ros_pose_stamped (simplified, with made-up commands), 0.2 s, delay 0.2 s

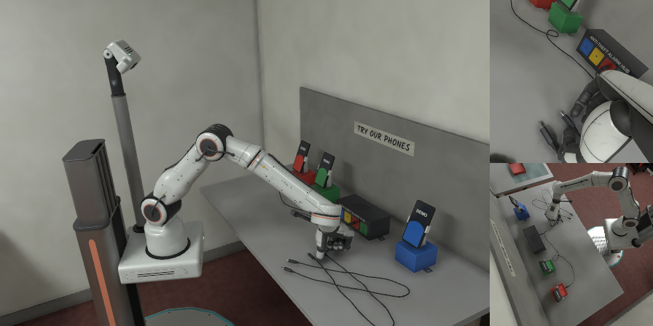R 636 -103 797, -14 8 -99, 61 79 -3, 11, tips 24 43 155, 25 90 156, 8 61 105, -14 57 94, -30 56 84. Base. Camera 348 -1333 1697, 2 92 -38, 100 -5 -7
pose: {position: {x: 0.6356, y: -0.1032, z: 0.7972}, orientation: {x: -0.321, y: -0.943, z: -0.013, w: 0.081}}
gripper: {position: 0.0108}
thumb: {thumb_x: 0.0240, thumb_y: 0.0434, thumb_z: 0.1546}
index: {index_x: 0.0249, index_y: 0.0897, index_z: 0.1560}
middle: {middle_x: 0.0085, middle_y: 0.0615, middle_z: 0.1047}
ring: {ring_x: -0.0142, ring_y: 0.0573, ring_z: 0.0939}
little: {little_x: -0.0302, little_y: 0.0555, little_z: 0.0844}
base: {forward: 0.0000, left: 0.0000, turn_left: 0.000}

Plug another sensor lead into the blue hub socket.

pose: {position: {x: 0.6355, y: -0.1035, z: 0.7973}, orientation: {x: -0.321, y: -0.944, z: -0.013, w: 0.081}}
gripper: {position: 0.0053}
thumb: {thumb_x: 0.0240, thumb_y: 0.0484, thumb_z: 0.1547}
index: {index_x: 0.0248, index_y: 0.0849, index_z: 0.1563}
middle: {middle_x: 0.0083, middle_y: 0.0617, middle_z: 0.1051}
ring: {ring_x: -0.0143, ring_y: 0.0574, ring_z: 0.0941}
little: {little_x: -0.0305, little_y: 0.0562, little_z: 0.0843}
base: {forward: -0.0001, left: -0.0001, turn_left: 0.000}
